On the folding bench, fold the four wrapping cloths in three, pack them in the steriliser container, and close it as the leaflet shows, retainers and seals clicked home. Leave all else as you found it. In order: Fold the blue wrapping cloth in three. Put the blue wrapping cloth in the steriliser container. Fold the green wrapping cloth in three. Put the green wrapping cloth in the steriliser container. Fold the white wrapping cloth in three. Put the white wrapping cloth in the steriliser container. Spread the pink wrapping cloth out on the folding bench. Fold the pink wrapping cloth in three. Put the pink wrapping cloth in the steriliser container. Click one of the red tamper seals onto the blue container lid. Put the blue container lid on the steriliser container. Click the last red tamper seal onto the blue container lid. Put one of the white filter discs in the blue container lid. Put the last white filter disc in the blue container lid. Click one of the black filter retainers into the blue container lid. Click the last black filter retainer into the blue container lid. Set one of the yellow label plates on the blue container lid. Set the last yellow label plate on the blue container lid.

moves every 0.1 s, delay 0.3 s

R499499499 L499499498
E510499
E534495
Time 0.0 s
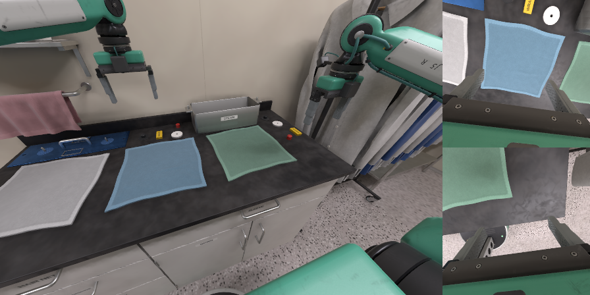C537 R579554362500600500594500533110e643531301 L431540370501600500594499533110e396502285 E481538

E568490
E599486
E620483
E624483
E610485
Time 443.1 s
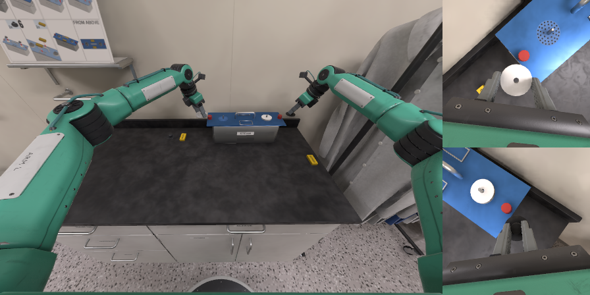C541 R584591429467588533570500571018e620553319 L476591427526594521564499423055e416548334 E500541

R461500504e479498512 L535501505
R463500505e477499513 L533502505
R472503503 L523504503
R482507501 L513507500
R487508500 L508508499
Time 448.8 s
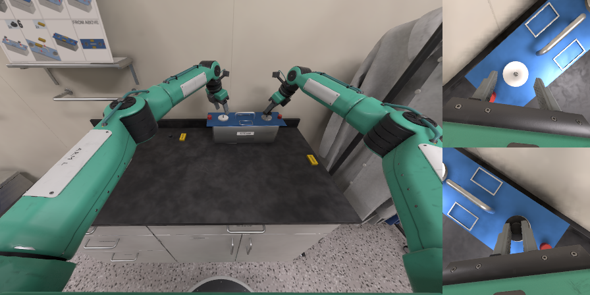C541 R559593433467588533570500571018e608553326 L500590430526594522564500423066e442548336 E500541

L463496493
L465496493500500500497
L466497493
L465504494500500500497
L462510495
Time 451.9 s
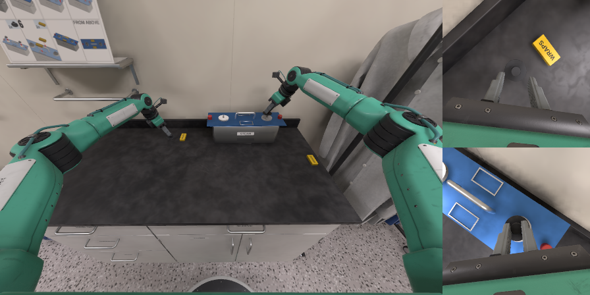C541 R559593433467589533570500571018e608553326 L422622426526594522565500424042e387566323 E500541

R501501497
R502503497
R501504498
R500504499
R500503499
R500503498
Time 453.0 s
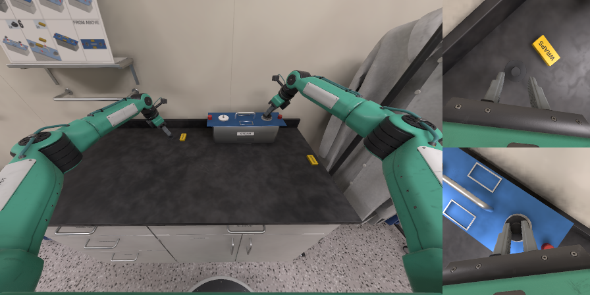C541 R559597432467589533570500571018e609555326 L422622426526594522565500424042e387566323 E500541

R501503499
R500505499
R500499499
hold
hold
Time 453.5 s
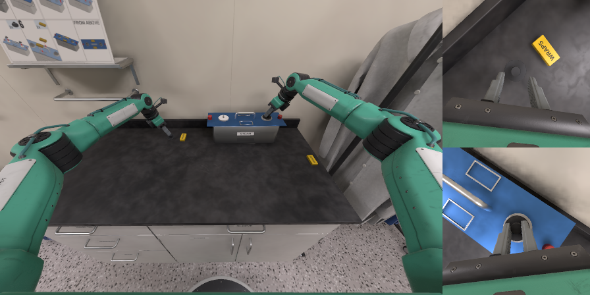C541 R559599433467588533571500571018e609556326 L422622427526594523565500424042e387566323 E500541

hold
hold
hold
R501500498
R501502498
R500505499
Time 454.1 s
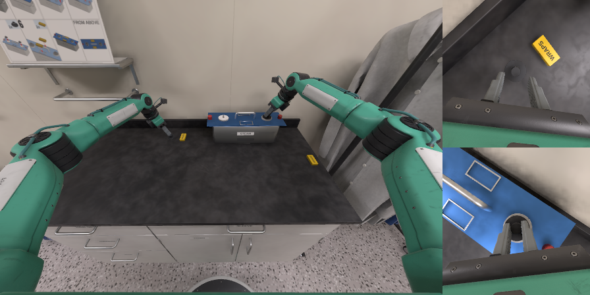C541 R559599432467588533570500571018e609556326 L422622426526594522565500424042e387566323 E500541

R500508499
R500510499
R500512499
hold
hold
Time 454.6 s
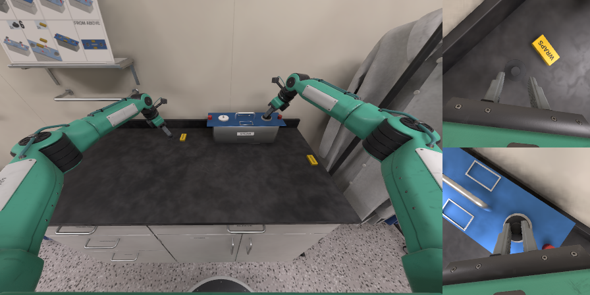C541 R559599433467588534571499571018e610556326 L422622427526594523565500424042e387566323 E500541

R501513499
R501515499
R501516499
R501517499
R501518499
hold
R501518499
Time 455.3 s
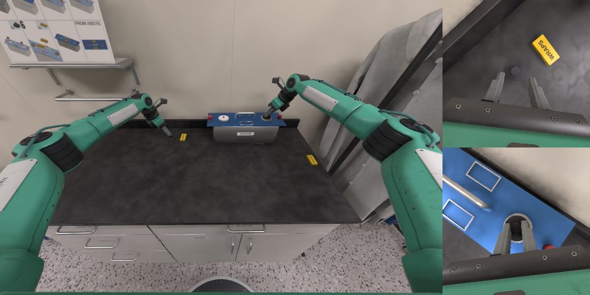C541 R559599433466587535571499571018e610557327 L422622427526594523565500424042e388566324 E500541

R500518499
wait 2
R501507499499500499500
R501512499498500499500
R500512498
R500510498498500498500
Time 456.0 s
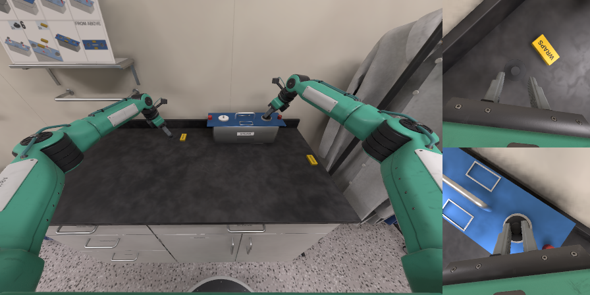C541 R559599433466587535571499571018e610557326 L422622427526594523565500424042e388566324 E500541

R500507498
R500505498
R500503498
R500501498
hold
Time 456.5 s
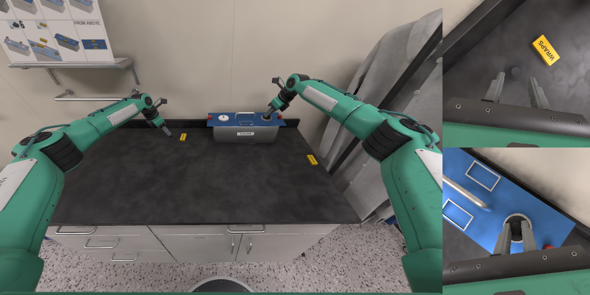C541 R559599433467588534571499571018e610557326 L422622427526594523565500424042e388566323 E500541

hold
R500500498
hold
hold
R500499498
R500498498
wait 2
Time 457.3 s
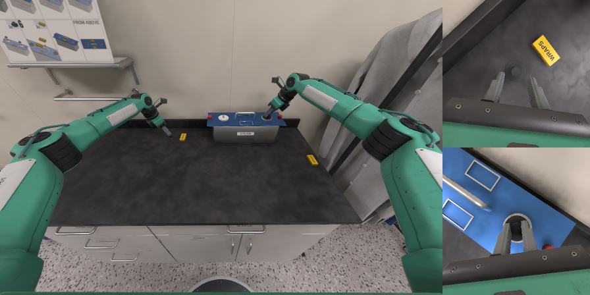C541 R559599432467589533571500571018e609556325 L422622426526594522565500424042e387565323 E500541

hold
hold
hold
R500498499500500500509
hold
R500498498500500500517
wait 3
R501495498
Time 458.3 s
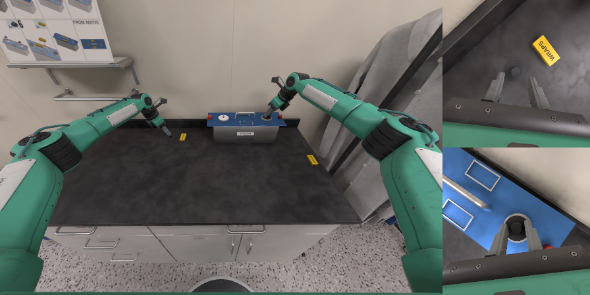C541 R559599432467589533570500571036e609556326 L422622426526594522565500424042e387566323 E500541

R503486496
R505480494
R505478493
R504483495
hold
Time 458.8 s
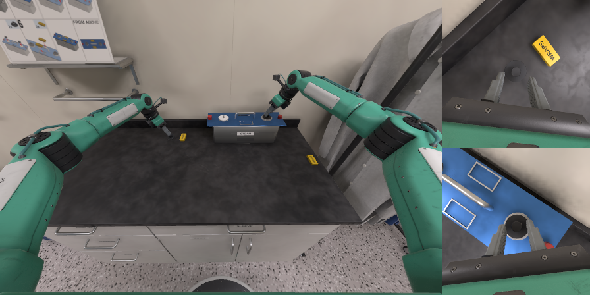C541 R560594431467589533571500571036e610554325 L422622426526594522565500424042e387566323 E500541

R500498498
hold
hold
hold
hold
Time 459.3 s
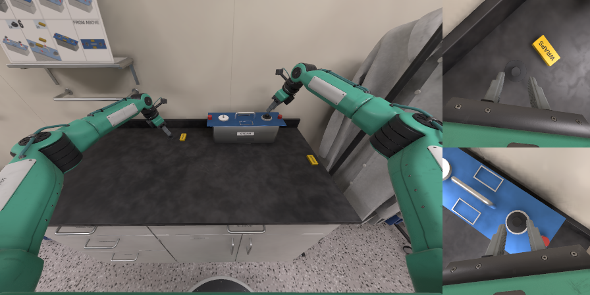C541 R561590430467589533570500571036e611553324 L422622426526594522565500424042e387566323 E500541

R501500499
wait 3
R505499493500506500504e506497496
R511499487499512500507 L500500499500500500497
R514498485499515500500
R513499486499515500504
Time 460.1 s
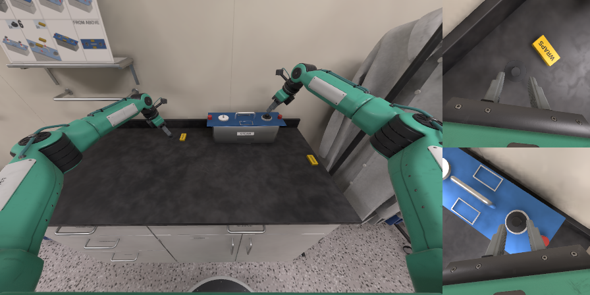C541 R562590430468589533571500570036e613552323 L422622426526594522565500424042e387565323 E500541

R512499486499515500500 L501500499
R513499486499515500503
R513498485499515500500 L500500499
R513498485498515500503e509495492 L500500499
R513499485498514500500e507494494
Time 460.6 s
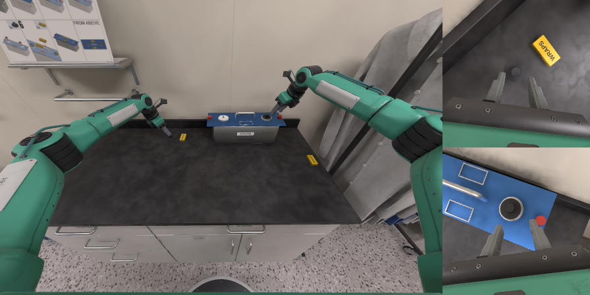C541 R568590423478589539588500548050e623550317 L422623426526594522565500424039e387566323 E500541

R512499486499514500504e508495492 L500500499
R512499486499515500500 L500500500
R512499485499515500503
R513499485498515499500 L500500499
R513500485498514499503
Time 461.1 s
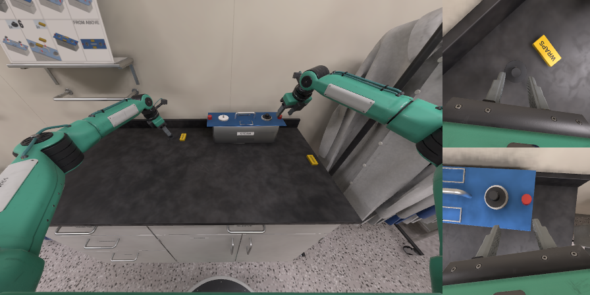C541 R576590416490590542598501522057e629547311 L422623427526594522565500424039e388566323 E500541

R511502486499515500500 L500500499
R510504487500516500500 L500500499
R510505488500516500500 L500500499
R511506488499515501505 L500501499
R510506488499515501500
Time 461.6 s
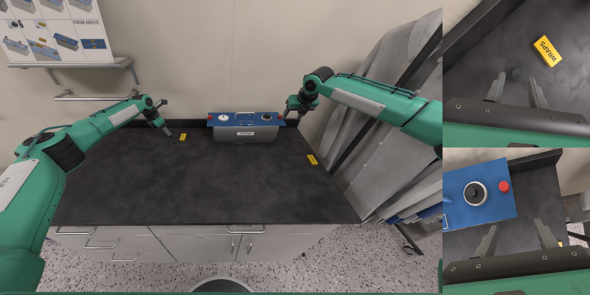C541 R582591409503591541600500493063e633546308 L422623427526594522565500424039e388566323 E500541

R510506488500516500500e501499499 L501500499
R509506487500516500500e500498500 L500500499
R509505487500516500505e500499500 L500500499
R510505487500516500500 L500501499
R510505488499515500500
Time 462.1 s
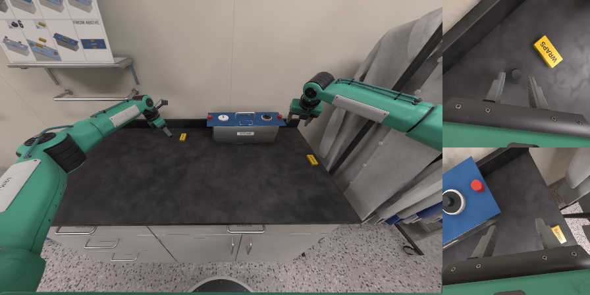C541 R588594403514591538593500464068e635546305 L422624427526594522565500424039e389567324 E500541

R510506487499515501500 L500500499
R509505487500516501505 L500500499
R509505487500516500500
R509506487499516500500 L500500499
R510506487499516500500 L500501499
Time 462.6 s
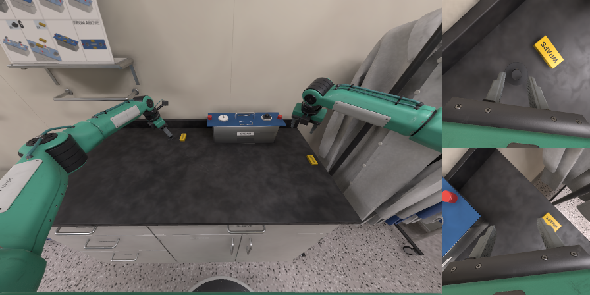C541 R594598397524592532579501439078e637547303 L422625428526594522565500424039e389567324 E500541

R510506487500516500500 L501501499
R508508488500515500500e500501500 L501501499
R506510490500514500503e498500502
R505510491500514500500 L501501499
R505510491500514500500 L501501500
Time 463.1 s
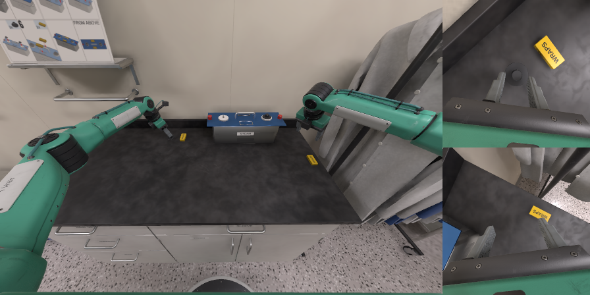C541 R599602390532592523557500418078e638549302 L423626428526594522565500424039e390568324 E500541

R505510491500513500500 L501501500
R506511491500514500500 L501501499
R506511491500514500500 L501500499
R505511491500513500500 L501500499
R505510490500514500500 L501501500
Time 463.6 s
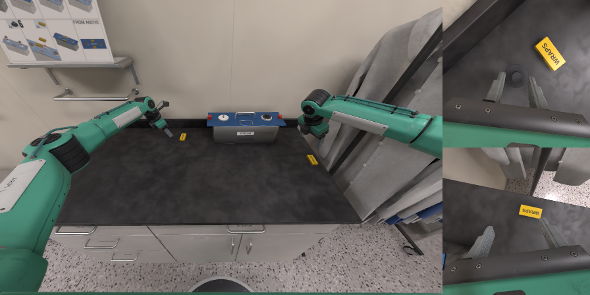C541 R602607386537592514534500406081e637550303 L423627428526594522565500424039e390568324 E500541

R506512491500514500500 L501501500
R506521493500513501500 L501502499
R506528494500511500500e497511504 L500504498
R504520496500506500500e496506505
R501506498500502500500
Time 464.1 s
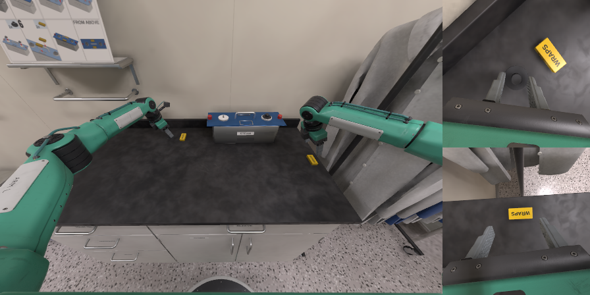C541 R605614382539592504509500400081e638554303 L424627429526594522565500424039e391569325 E500541

R500499499
hold
hold
hold
R499499499
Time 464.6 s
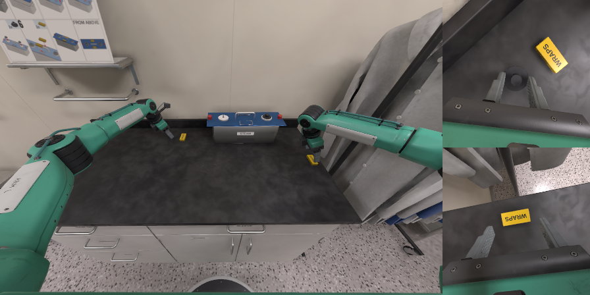C541 R607622381539592500500500400081e637556304 L424629429526594522565500424039e391569325 E500541

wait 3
R500500500500500500497
R501502500
R502504499
R503504498 L499500499
R503504498500499500500
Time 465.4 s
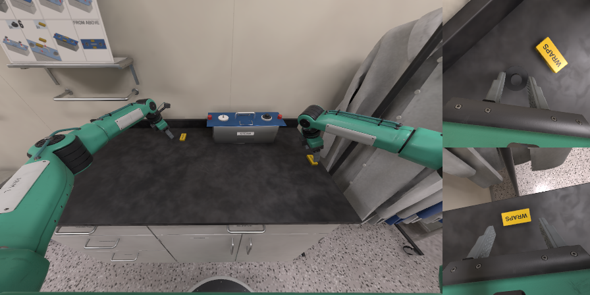C541 R607622381539592500500500400078e637556304 L424629429526594522565500424039e391569325 E500541

R503504499
R502504499
R502504499 L500499498500500501500
R503504499
R503503499
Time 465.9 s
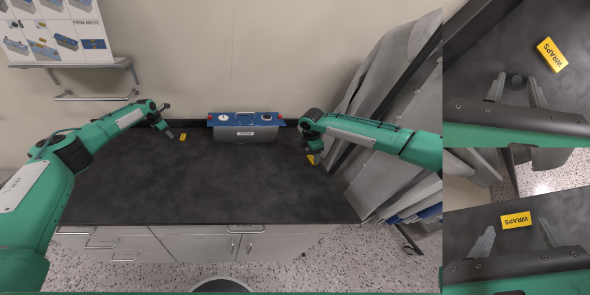C541 R608625381539592500501500400078e638557303 L423629429526594522565500424039e391569325 E500541

R502503499500499500500 L499500499
R502504499
R502505499
R501504499
R501504499
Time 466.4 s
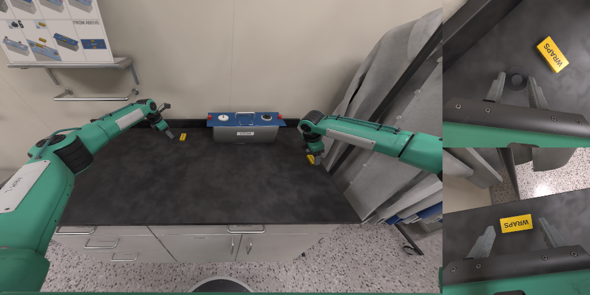C541 R610628381539592500502500400078e638558303 L423629429526594522565501424039e392569325 E500541

R501504499
R501504499
hold
hold
hold
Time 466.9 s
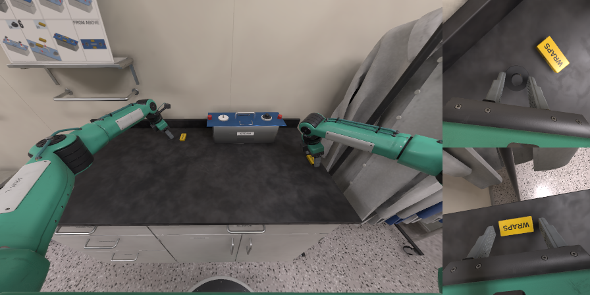C541 R610631381539592500502500400078e638560303 L423629429526594522565501424039e392569325 E500541

hold
hold
L499500498
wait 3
L500498499500500500461
hold
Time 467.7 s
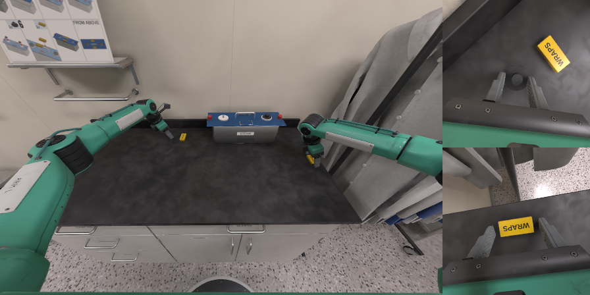C541 R611631381539592500502500400078e638560303 L423630429525594522565501424039e391570325 E500541

hold
L500499498
hold
hold
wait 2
R500499499501500500497
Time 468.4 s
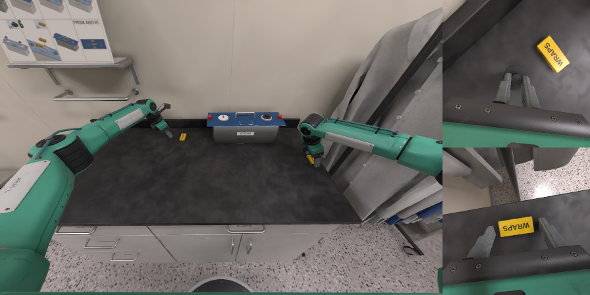C541 R610631381539592500502500400078e638560303 L423630429525594522565500424019e391570325 E500541

hold
R500499499500500500497
R499499499
R499499499500500500497
hold
R500499499500500500497
hold
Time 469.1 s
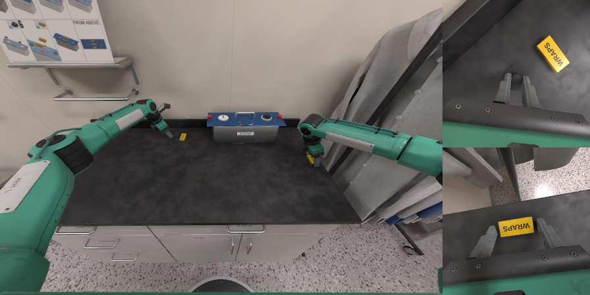C541 R610631381539592501502500400068e638560303 L423630429525594522565500424019e391570325 E500541

R500499499500500500497
hold
R500498499500500500497
hold
R499499499500500500497
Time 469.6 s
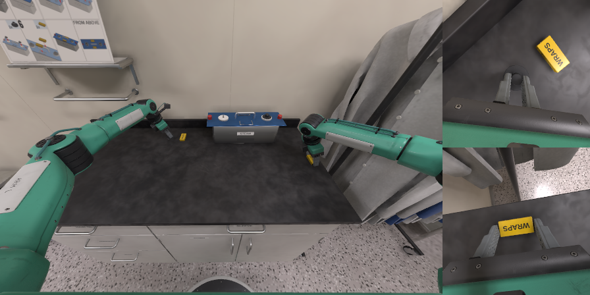C541 R611631381539592501502500400062e638560303 L423630429525594522565500424019e391570325 E500541

hold
R499499499500500500497
R500499499500500500497
R500499499500500500497
hold
R500499499501500500497
hold
R500499499500500500500
L500497499
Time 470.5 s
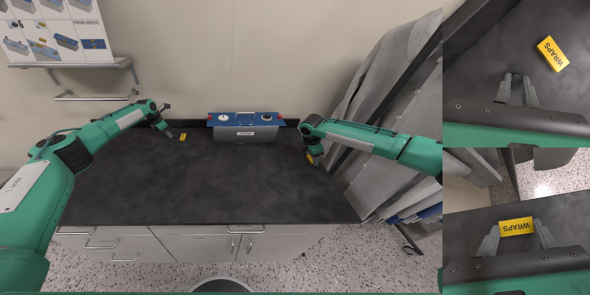C541 R610631381539592501502500400059e638560303 L423630429525594522565500424019e391570325 E500541

L500493499
L500489498
L499487498
L502484498
L509478497
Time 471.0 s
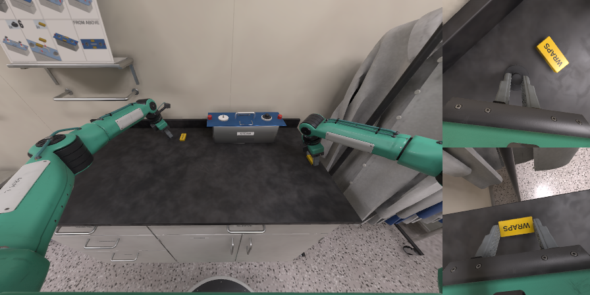C541 R611631381539592501502500400059e638560303 L423628429525594522565501424019e391568325 E500541

L514473496
L516470495e504486503
L517471495e505484503
L517470495
L518473495
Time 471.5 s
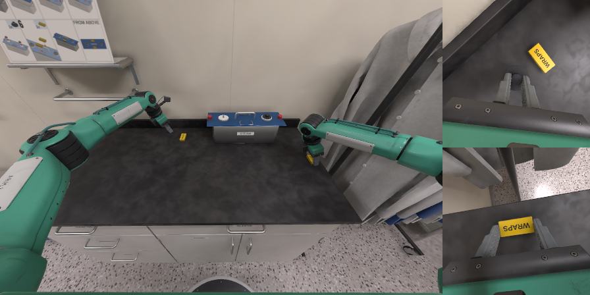C541 R611631381539592501502500400059e638560303 L427617428525594522565501424019e390563325 E500541

L522477497
L527480499
L529481500
L529482500
L528482499e520490508
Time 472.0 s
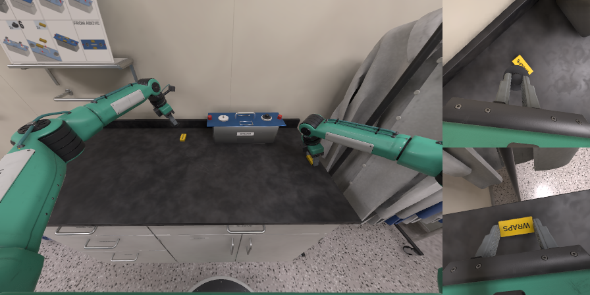C541 R611631381539592501502500400059e638560303 L438604426525594522565501424019e394557327 E500541

L529481499e521489507
L528482499500500499500e522491508
L529484500
L531488501
R499499498 L533492501
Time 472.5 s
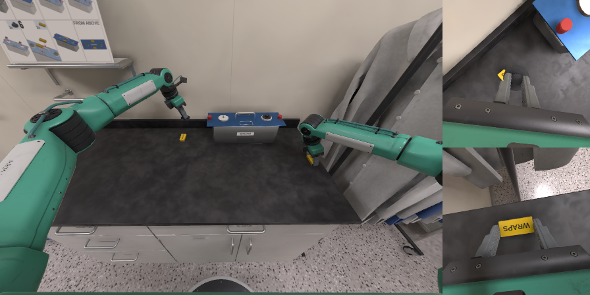C541 R611631381539592501502500400059e638560303 L454594427525594522564500424019e403551330 E500541

L534493502
L534493502
L534493501
L534494501e536494505
L535497502
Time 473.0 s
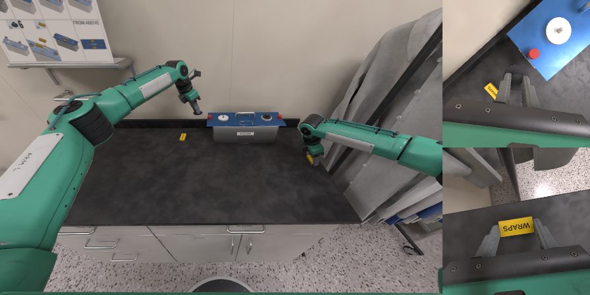C541 R610631381539592501502500400059e638560302 L472589428526594522564500424019e417549334 E500541

L536500502
L536502502
L531502502
L520505500
L511508499
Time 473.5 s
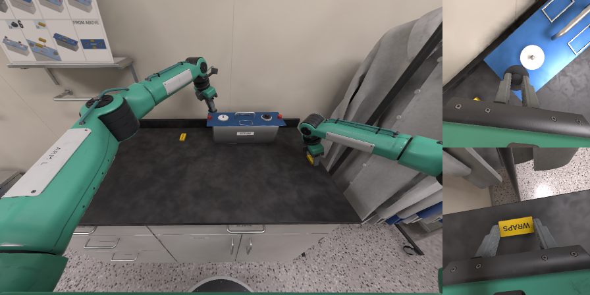C541 R610631381539592501502500400059e638560302 L491588430526594521564500423019e436547336 E500541

L506509499
L505507499
L503503498
hold
hold
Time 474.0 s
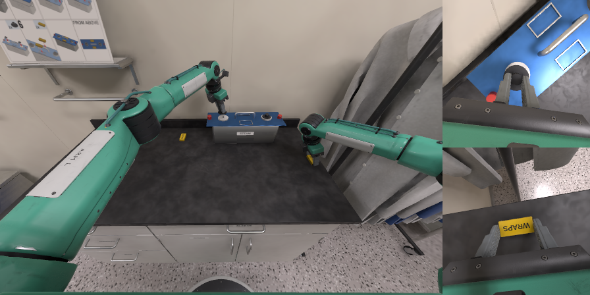C541 R610631381539592501502500400059e638560302 L500592432526594522564500424019e445549336 E500541

hold
hold
L498499497
hold
L498499497
hold
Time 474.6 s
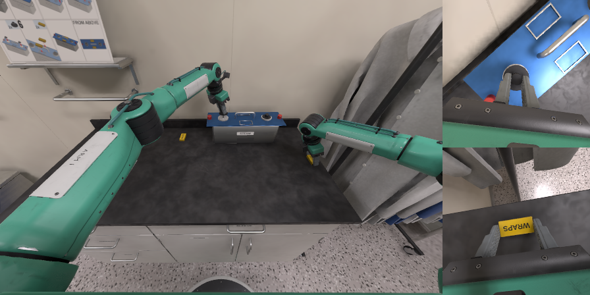C541 R610631381539592501502500400059e638560302 L501592432526594522564500424019e445550336 E500541

hold
hold
L499500497
L498502496
L498504497
L498504498
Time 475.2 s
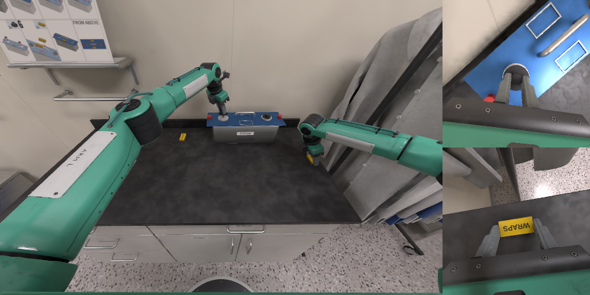C541 R610631381539592501502500400059e638560302 L501592431526594522564500424019e444550336 E500541

L499504498
L499504497
L498504497
L498503498
L499503498
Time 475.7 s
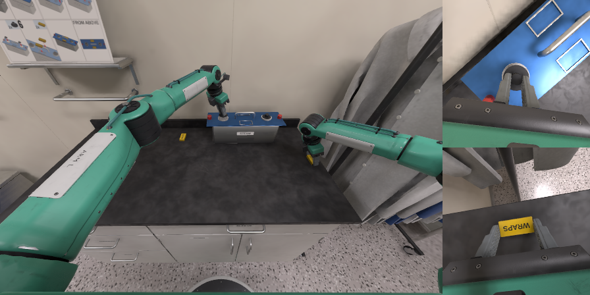C541 R610631381539592501502500400059e638560302 L501595431526594522564500424019e443551336 E500541

L499503498
L499503498
L498503498
L499504498
L499505498
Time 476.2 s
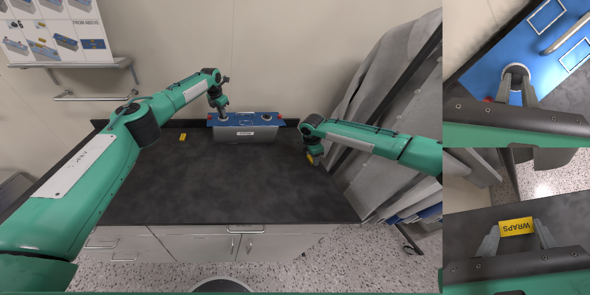C541 R610631381539592501502500400059e638560302 L501597431526594522565500424019e443552336 E500541

L499499498
hold
hold
hold
hold
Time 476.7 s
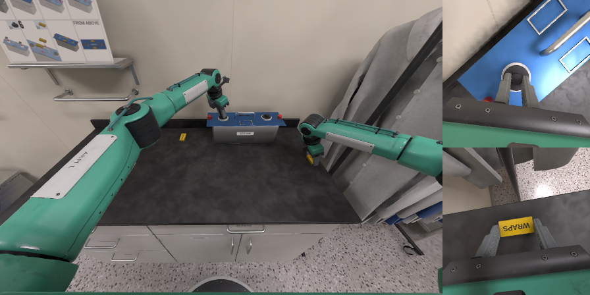C541 R610631381539592501502500400059e638560303 L501597431526594522564500424019e443553336 E500541

hold
L498501497
L498504497
L499506498
L499509498
L499512498
L499513498
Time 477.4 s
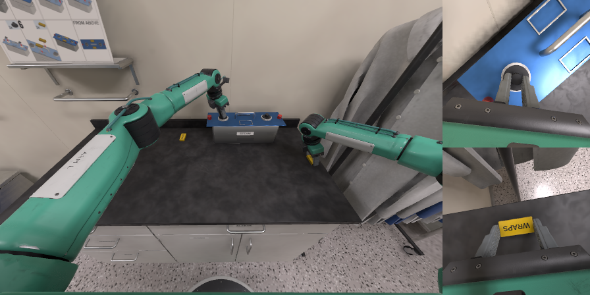C541 R610631381539592501502500400059e638560303 L501598431526594522564500424019e442553337 E500541

L499514498
L499514498
L499515498
hold
L499516498
